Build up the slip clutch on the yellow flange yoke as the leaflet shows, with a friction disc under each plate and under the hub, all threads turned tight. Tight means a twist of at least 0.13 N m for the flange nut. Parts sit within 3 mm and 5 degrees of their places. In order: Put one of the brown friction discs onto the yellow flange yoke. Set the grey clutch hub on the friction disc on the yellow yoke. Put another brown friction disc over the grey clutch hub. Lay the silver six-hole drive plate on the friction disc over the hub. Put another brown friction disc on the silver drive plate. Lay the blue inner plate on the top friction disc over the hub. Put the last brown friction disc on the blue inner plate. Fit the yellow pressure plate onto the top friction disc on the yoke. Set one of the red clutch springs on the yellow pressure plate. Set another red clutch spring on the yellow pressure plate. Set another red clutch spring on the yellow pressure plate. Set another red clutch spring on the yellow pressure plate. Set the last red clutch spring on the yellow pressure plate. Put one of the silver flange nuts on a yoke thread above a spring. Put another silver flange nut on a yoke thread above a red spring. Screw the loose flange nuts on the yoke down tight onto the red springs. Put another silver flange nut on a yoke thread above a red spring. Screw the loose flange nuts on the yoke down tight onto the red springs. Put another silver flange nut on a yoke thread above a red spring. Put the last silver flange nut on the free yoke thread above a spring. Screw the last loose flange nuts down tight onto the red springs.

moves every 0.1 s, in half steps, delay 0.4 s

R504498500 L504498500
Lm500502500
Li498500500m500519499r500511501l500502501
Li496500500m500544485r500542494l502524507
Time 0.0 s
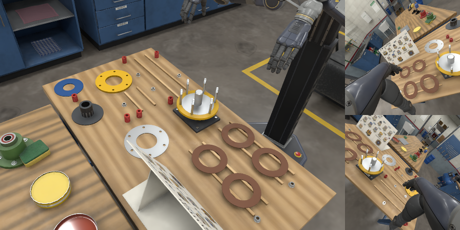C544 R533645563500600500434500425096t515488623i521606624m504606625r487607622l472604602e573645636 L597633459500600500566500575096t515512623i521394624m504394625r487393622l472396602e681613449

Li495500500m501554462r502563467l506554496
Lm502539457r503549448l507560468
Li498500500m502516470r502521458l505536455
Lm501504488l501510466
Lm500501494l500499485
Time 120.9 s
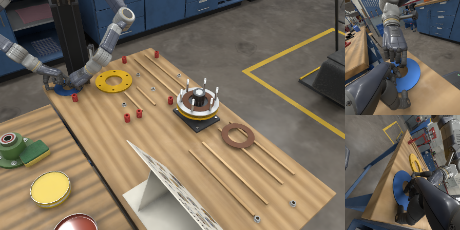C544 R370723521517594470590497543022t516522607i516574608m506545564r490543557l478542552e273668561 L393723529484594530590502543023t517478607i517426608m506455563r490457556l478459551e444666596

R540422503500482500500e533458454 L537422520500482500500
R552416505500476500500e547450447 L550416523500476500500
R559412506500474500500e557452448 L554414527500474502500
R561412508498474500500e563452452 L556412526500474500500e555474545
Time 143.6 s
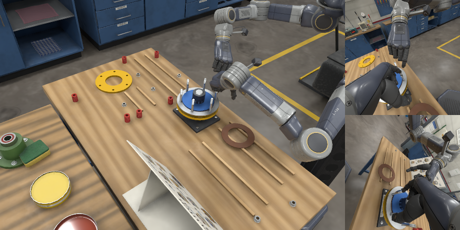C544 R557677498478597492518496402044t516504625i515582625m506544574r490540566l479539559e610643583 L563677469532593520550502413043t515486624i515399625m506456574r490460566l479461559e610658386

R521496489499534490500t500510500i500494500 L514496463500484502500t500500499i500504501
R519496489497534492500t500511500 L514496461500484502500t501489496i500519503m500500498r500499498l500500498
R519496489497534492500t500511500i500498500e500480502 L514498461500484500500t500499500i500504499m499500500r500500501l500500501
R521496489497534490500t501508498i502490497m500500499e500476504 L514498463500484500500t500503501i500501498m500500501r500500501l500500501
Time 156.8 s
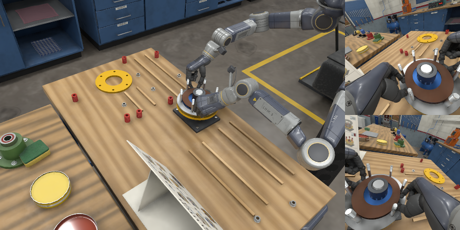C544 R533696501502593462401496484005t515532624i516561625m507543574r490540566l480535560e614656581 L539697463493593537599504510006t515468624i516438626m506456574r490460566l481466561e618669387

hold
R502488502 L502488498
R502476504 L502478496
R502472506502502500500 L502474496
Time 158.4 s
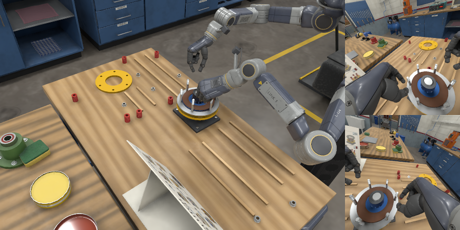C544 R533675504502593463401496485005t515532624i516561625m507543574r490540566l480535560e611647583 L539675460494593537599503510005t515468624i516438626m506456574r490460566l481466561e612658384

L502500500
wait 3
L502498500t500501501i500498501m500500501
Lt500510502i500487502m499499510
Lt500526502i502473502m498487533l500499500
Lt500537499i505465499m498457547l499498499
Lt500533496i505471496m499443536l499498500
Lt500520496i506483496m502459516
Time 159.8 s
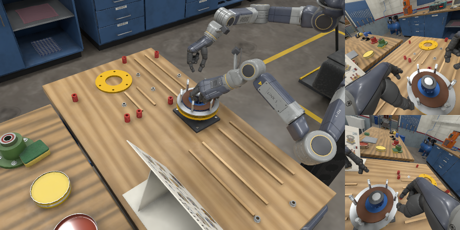C544 R533675504502593463401496485005t515532624i516561625m507543574r490540566l480535560e611647583 L539676460494593537599503510088t515507624i520399626m504408626r490460566l479464560e612658384

hold
hold
Ri500501500
Rt500494501i500509502m500500506
Rt500479503i500522503m499504524
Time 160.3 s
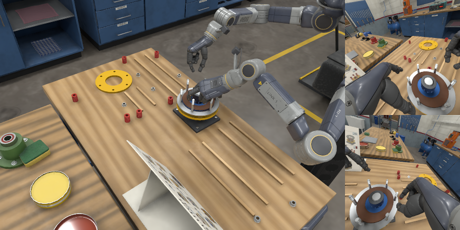C544 R533675504502593463401496485005t515532624i516561625m507543574r490540566l480535560e611647583 L539676460494593537599503510096t515512623i523396625m506394625r490460566l479462560e612658384

Rt500465501i503532501m497534545l500501500
Rt500465498i507533497m498552542
Rt500476496i506522496m500550523l500502502
Ri505510497m503532504l500501500
Rm502515499l500501500
Rl500501500
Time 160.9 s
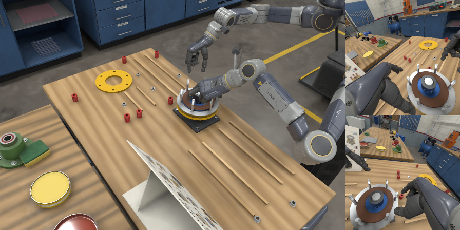C544 R533675504502593463401496485040t515512627i516584628m504550603r490540566l480535560e611647583 L539676460494593537599503510096t515512623i523396625m506394625r490460566l479462560e612658384

hold
Rl500501500
hold
hold
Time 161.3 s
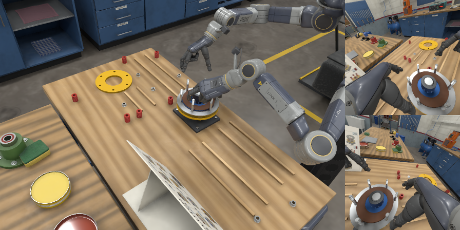C544 R533675504502593463401496485096t515488623i523605624m506604625r490540566l479537561e611647583 L539676460494593537599503510096t515512623i523396625m506394625r490460566l479462560e612658384

Rl500501499 B501499502
B503494506
B507487513
B511481521
B514475528
B517469534
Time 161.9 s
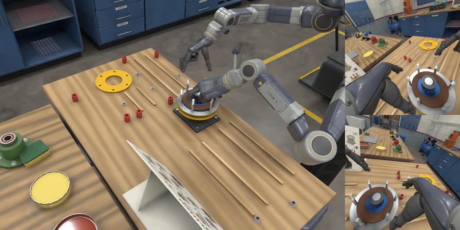C544 R533675503502593463401496484096t515488623i524606624m506606625r490540566l479538560e611647583 L539675459493593537599503511096t515512623i523396625m506394625r490460566l479462560e612658384

B521464540
B524460545
B527455550
B530451555
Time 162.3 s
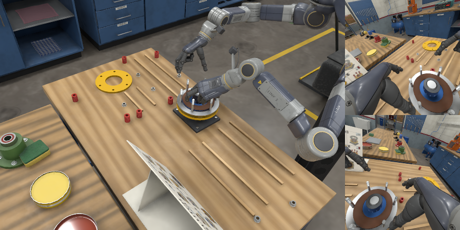C544 R527675502505593463403496477096t515488623i524606624m506606625r490540566l479539560e601647587 L536676459491593536598503518096t515512623i523396625m506394625r490460566l479462560e615658389

B532448559
B534445562
B535443565
B536442567
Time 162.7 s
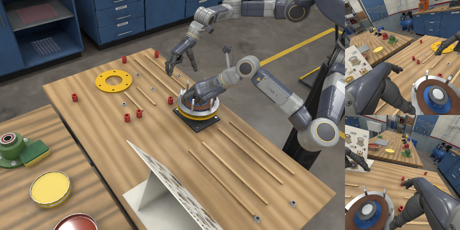C544 R518675499510593464406496465096t515488623i524606624m506606625r490540566l479539560e579647593 L532675457486593535595503530096t515512623i523396625m506394625r490460566l479462560e619658398

B537441568
B537440568
B537441567
B536442566
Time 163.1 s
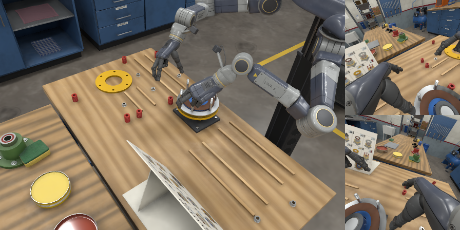C544 R503675491517593467416496446096t515488623i524606624m506606625r490540566l479539560e546647595 L526675453479593531587503550096t515512623i523396625m506394625r490460566l479462560e623658412

B535443564
B534445562
B532449559
B529452554
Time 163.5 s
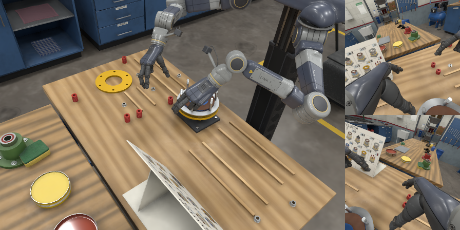C544 R491675482523593471427496431096t515488623i524606624m506606625r490540566l479539560e511647591 L521675449474593527576503565096t515512623i523396625m506394625r490460566l479462560e625658428

B526456549
B523460545
B520465539
B517471533
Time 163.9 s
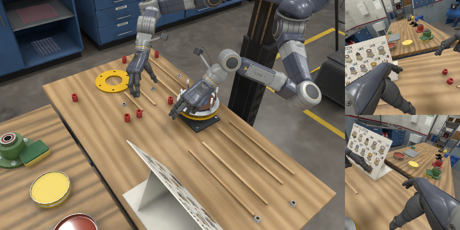C544 R480675468529593476444496417096t515488623i524606624m506606625r490540566l479539560e480647581 L517676442469593521560503580096t515512623i523396625m506394625r490460566l479462560e623658443

B514477526
B510482520
B506488513
B503495506
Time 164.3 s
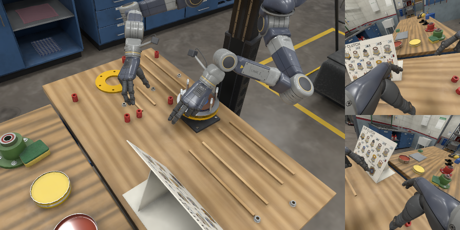C544 R475675459532593480455496411096t515488623i524606624m506606625r490540566l479539560e459647570 L515675438466593516549503587096t515512623i523396625m506394625r490460566l479462560e620658453

hold
hold
hold
hold
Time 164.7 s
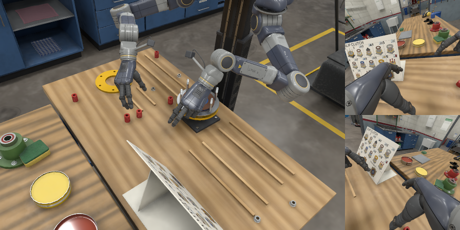C544 R474675455533593482460496408096t515488623i524606624m506606625r490540566l479539560e450647564 L514676436466593514545503589096t515512623i523396625m506394625r490460566l479462560e618658458

hold
hold
hold
hold
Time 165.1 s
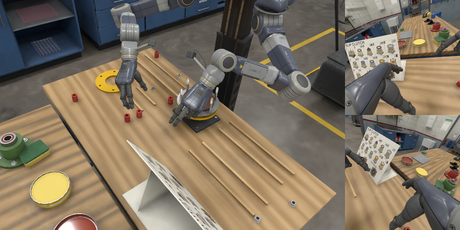C544 R475675455532593482460496408096t515488623i524606624m506606625r490540566l479539560e449647563 L515675436465593514545503589096t515512623i523396625m506394625r490460566l479462560e618658458

hold
hold
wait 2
R497500510500496502500t500507501i500488501m500492500 L495498508500504500500t500487501i500508500m501508500
R491502523500492502500t500512501i500484501m500488500 L485498517500510498500t500483501i500512500m501513500
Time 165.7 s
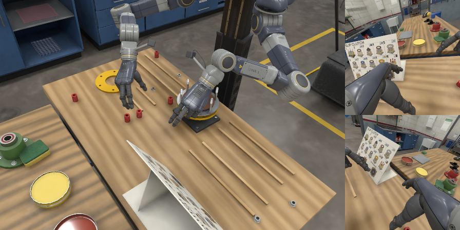C544 R474675455533593482460496408096t515488623i524606624m506606625r490540566l479539560e449647563 L515676436465593514545503589096t515512623i523396625m506394625r490460566l479462560e618658458

R481506541502484504500t500512501i500486501m500488500 L472498532498518496500t500485501i500512500m500512500
R470510558502478506500t500513500i500489500m500488500 L459498545496524494500t500489500i500512500m500512500
R464512568502474506500t500511500i500495500m500489500 L449498553496530494500i500506500m500511500e459484487
R463512575503470508500t500505500i500496500m500495500 L446498558496534494500i500505500m500505500e455482487
R463512577503470508500i500499500m501500500 L446498558496534494500t500499500i500501500m499500500e449484489
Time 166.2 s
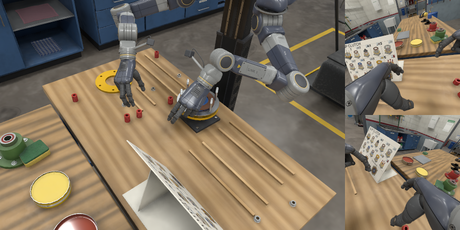C544 R473675457532593483463496407086t515495624i524594625m506598625r490540566l479539560e449647565 L513676438467593516548502588083t515501624i523404625m507402625r490460566l479462560e617658457

R463512577503470508500t500506500i500495500m500497500r500500499l500500499 L446500558496534494500t500494500i500504500m500502500r500500499l500499499e445484491
R465512574503468508500t500503500i500499500m500498500l500501500 L446498558496534496500t500499500i500502500r499500500e443482494
R465514574501468510500t500507500i500497500m500496500l500500499 L446498558494534496500t500495500i500503500m500503500r500500499
R463514577501470510500t500499500i500502500m500499500l501500500e503508546 L448498557494534496500t500502500i501500500m500501500r500500501
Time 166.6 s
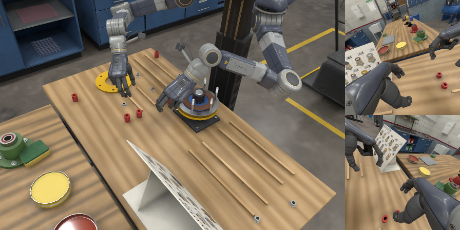C544 R464679473529595492484497401062t515508624i524584625m506585625r490540566l479539560e447651577 L501675450476595520569502573061t515490624i523415625m506415625r490460566l479462560e608655455

R463512577501470508500r500500501e503504544 L448498557494534496500i500499500
R463512577501468508500m500501500l500500501e507508540 L448498557494534496500t500503500i500499500
R465514574499468510500e506504536 L448498557494534498500
R465514574499470510500 L448498559494532498500
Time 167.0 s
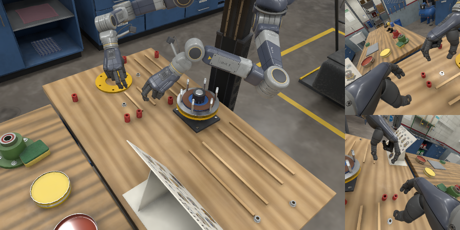C544 R456682490524597499508497400054t515513624i524581625m506583625r490540566l478539559e447654589 L489676463485597521585502552054t515487624i523418625m506417625r490460565l478461559e595651453

R465514574499470508500 L448500559492532499500
R464516570499470508500 L452508561492534501500
R466520566499472508500 L456518563494534500500e447496523
R470524558498476506500 L462532567494534500500
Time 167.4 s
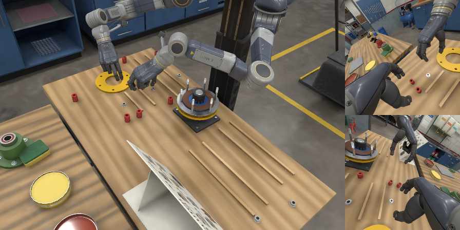C544 R447685507516599503531498405058t515510624i524583625m506583625r490540566l478539560e449655600 L477676475494598519596501528058t515489624i524417625m506417625r490460566l478461559e582648455

R471528552498478506500 L466542570492534501500
R471532548496480506500e505502514 L471550572492534501500
R473532548496480506500e503498514 L471552574492534503500
R473530548498480506500 L471554574492534503500
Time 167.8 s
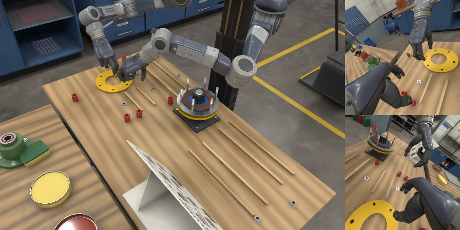C544 R439690523510599505551499414058t515510624i524583625m506583625r490540566l478539560e451657607 L466679489499599515600501502058t515489624i524417625m506417625r490460566l478461559e568646460

R471530546498480506500 L473554574492534503500
R471532548496480504500 L473552572494534502500
R473532548496480504500 L473552572494532502500
R475530544496482504500 L474548568494530504500e457508555
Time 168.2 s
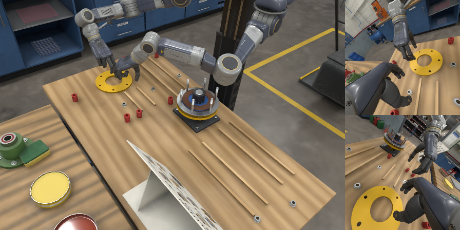C544 R431697534505600503564499423058t515510624i524583625m506583625r490540566l478539560e453658611 L459690505502600508597500475058t515489624i524417625m506417625r490460566l478461559e557649467

R478524537498484504500 L478542560494528504500
R486516527498488504500 L485528541496520504500
R493510516498492502500 L494516526498512502500
R499504508 L499506512
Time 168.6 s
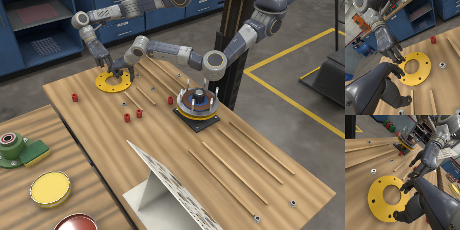C544 R424704544502600501575500434058t515510624i524583625m506583625r490540566l478539560e454659613 L452702521502600503587499451058t515489624i524417625m506417625r490460566l478461559e547653479

hold
L504498500500500502500
hold
hold
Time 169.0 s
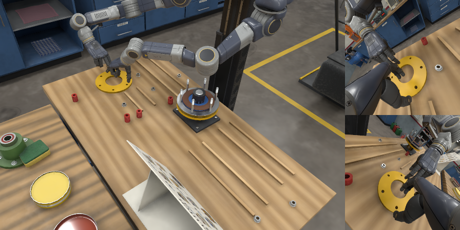C544 R421708549500600499580500440058t515510624i524583625m506583625r490540566l478539560e454659613 L448708529501600500580499440058t515489624i524417625m506417625r490460566l478461559e541654488

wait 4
R504496498 L504498498
hold
hold
R504498500
L504498502
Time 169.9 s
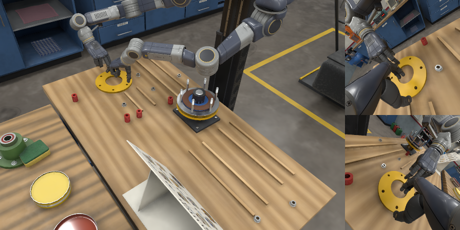C544 R421708549500600500580500440058t515510624i524583625m506583625r490540566l478539560e454659613 L448708529500600500580500440058t515489624i524417625m506417625r490460566l478461559e541655488

R504500502
R504506502 L504504500
R504514502 L504514500
R504526500502500502500 L502526500498500500500
R504536500e500506494 L502532500
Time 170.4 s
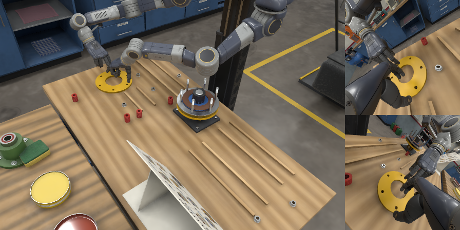C544 R421708549500600500580500440058t515510624i524583625m506583625r490540566l478539560e454659613 L448708529500600500580500440058t515489624i524417625m506417625r490460566l478461559e542655488

R502538502 L504536500
R502534502 L504536500
R504526500 L504528500
R504518500 L504518500
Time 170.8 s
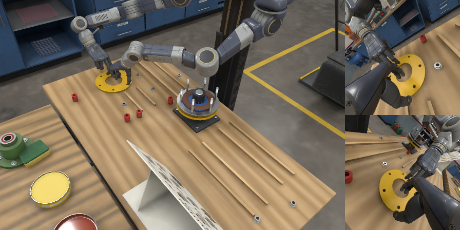C544 R421713549499600500580501440058t515510624i524583625m506583625r490540566l478539560e454661612 L448713529500600499580499440058t515489624i524417625m506417625r490460566l478461559e542656489

R502508500 L504508502
R502504502
hold
hold
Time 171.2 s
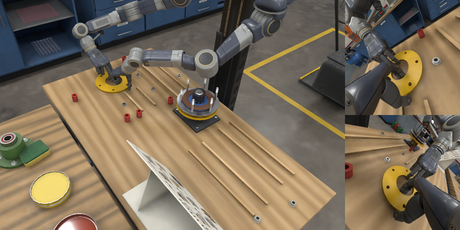C544 R421720549499600501580501440058t515510624i524583625m506583625r490540566l478539560e455663611 L448720529500600499580499440058t515489624i524417625m506417625r490460566l478461559e542660491

Rt500509500i500492500m500492500 Lt500491500i500508500m500508500
Rt500512500i500488500m500488500 Lt500488500i500512500m500512500
Rt500512500i500488500m500488500 Lt500488500i500512500m500512500
Rt500503500i500499500m500500499r500500499 Lt500497500i500501500m500501500r500500499
Rt501514498i499497499m500496498r500500497l501501498 Lt501486498i499504499m500504498r500500497l500500498
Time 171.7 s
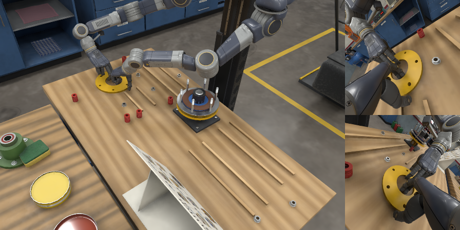C544 R421720549500600500580500440057t515510624i524583625m506583625r490540566l478539560e455663611 L448720529500600499580500440057t515489624i523417625m506417625r490460566l478461559e542660491

Rt502524495i499492498m500491497l501500497 Lt502476494i499509498m500509496l501500497
Rt502526494i499489498m500488497r500500497l501500497 Lt502475494i499512498m500512497r500500497
Rt503528493i499486497m499485496r500500497l501500497 Lt502473493i499516497m499516496r500500497l501499498
Rr500500497 Lr500500497l501499498
